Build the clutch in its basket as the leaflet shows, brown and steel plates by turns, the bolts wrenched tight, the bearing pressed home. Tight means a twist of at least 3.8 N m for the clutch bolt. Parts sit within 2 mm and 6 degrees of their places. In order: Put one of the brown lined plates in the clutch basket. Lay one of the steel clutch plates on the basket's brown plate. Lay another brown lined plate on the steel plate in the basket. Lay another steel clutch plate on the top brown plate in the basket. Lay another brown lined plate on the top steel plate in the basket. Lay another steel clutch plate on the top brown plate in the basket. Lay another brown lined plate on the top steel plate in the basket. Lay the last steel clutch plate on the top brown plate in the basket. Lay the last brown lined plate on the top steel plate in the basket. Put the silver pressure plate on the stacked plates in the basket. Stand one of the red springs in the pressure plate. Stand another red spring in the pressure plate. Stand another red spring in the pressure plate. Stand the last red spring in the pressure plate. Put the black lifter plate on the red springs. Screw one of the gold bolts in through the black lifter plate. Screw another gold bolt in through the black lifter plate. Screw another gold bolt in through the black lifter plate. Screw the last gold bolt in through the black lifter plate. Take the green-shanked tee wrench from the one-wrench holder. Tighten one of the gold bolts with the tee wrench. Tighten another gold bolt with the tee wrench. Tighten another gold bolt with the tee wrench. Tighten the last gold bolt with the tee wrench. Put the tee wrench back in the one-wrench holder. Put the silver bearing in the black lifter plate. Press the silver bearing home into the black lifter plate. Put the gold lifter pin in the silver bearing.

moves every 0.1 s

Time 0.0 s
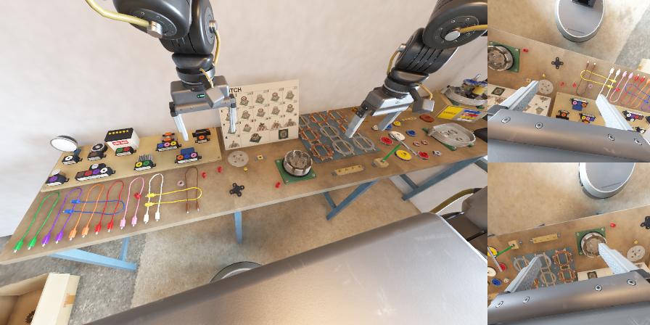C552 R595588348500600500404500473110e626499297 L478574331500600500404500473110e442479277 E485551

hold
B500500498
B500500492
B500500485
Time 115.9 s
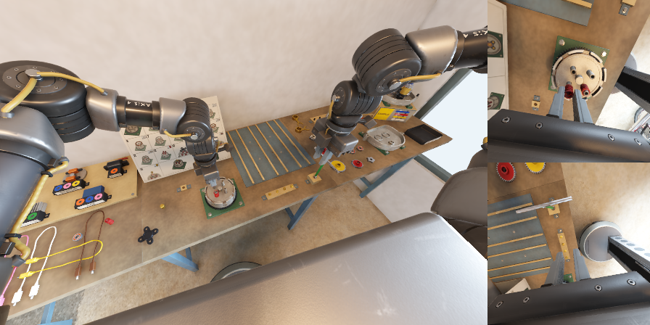C552 R561606334500600500537500407018e618518321 L470637333500600500538500408017e420541312 E485551

L500509499
L500512500
L500511500
L500511500
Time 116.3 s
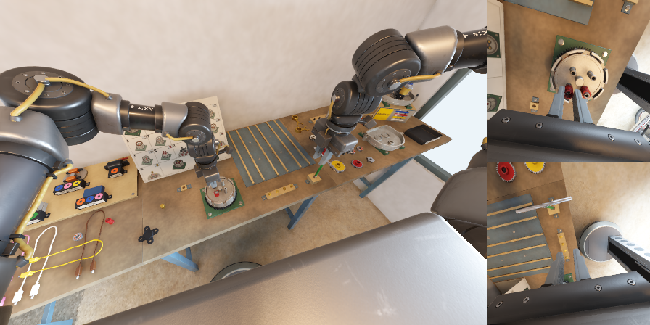C551 R561606335500600500537500407018e618519322 L470640334500600501538501408017e420543313 E485551

L500513500500500500510
L500513500
hold
hold
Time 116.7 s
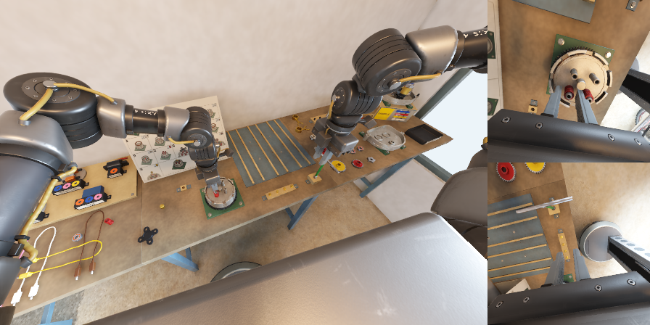C552 R561606334500600500537500407018e618518320 L470643333500600500538500408027e420545312 E485551

L500496499
L500488499
L498480500500500500509
L486479497
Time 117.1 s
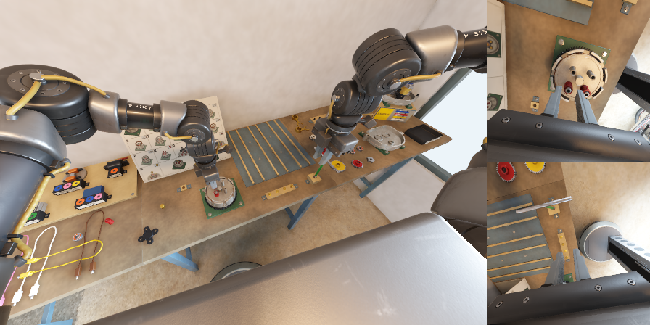C552 R561606334500600500537500407018e618518321 L469638333500600501538500408034e419542312 E485551

L472483492
L457494487
L446504484
L441510483
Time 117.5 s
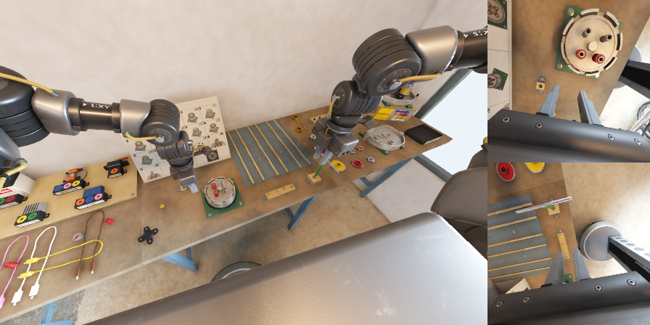C552 R561606334500600500537500407018e618518321 L450636327500600501538500408036e403539307 E485551

L441511483e449503477
L441510483e452502474
L441509483e454503471
L441510483e455504468
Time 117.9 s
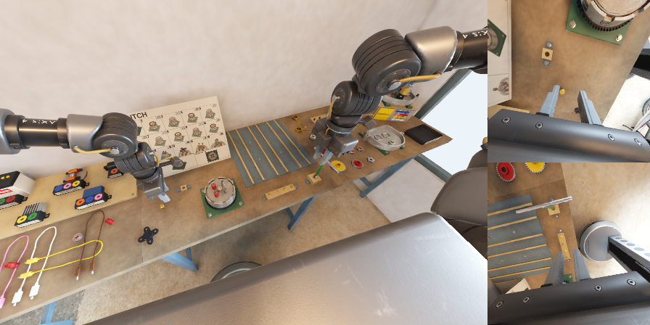C552 R561606334500600500537500407018e618519321 L425641320500600501538500408036e381540295 E485551

L441510482
L442510483
L442510483
L441510483e466512459
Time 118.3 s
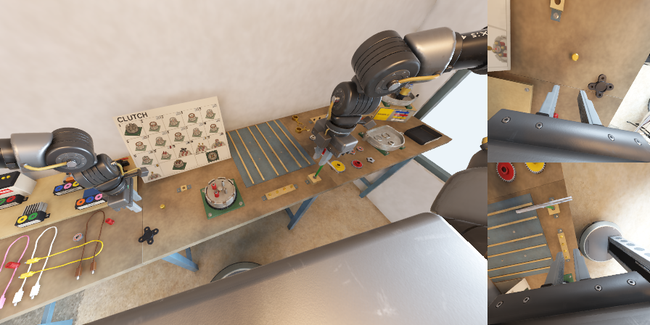C552 R561606334500600500537500407018e618519321 L399645312500600500538500408036e363543279 E485551

L441510483e468514457
L443510483
L444509484
L457508488e485512471
